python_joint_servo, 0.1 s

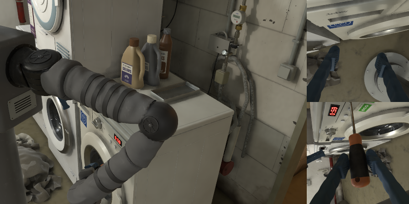R joints 107 92 146 126 53 77 9, 140 -330 797, 79 42 -44, -26 -43 -87, 32. L joints 86 38 -115 115 -134 57 -158, 483 80 813, 24 -29 -93, -77 -63 0, 70. Camera -561 -825 1575, 81 33 -48, 41 -91 8
right.servo_j([1.866, 1.602, 2.554, 2.191, 0.927, 1.347, 0.162])
right.gripper.move(0.032)
left.servo_j([1.503, 0.666, -2.002, 2.002, -2.345, 0.994, -2.757])
left.gripper.move(0.070)

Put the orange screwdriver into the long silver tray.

right.servo_j([1.860, 1.611, 2.547, 2.192, 0.913, 1.349, 0.153])
right.gripper.move(0.000)
